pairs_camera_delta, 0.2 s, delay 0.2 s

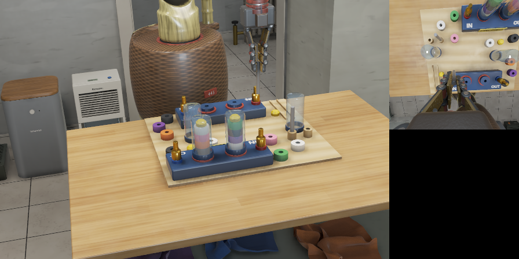R 190 -195 1679, 6 91 42, -98 14 -17, 9. Base. Camera 769, -6 -90 -44

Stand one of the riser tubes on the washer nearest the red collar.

position x=-59 y=+7 z=+60 rotation rx=+0.2 ry=-4.6 rz=-2.1 grip=-2 | base forward=+0 left=+0 turn_left=+0.0
